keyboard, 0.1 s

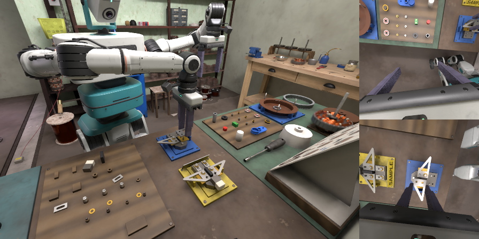R 29 375 538, -1 100 0, -48 0 88, 40. L 154 226 842, 0 100 0, -74 0 -68, 128. Base. Camera 444, 1 52 85, 100 -2 0

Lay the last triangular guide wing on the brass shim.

R> d2 f5 w4 x10
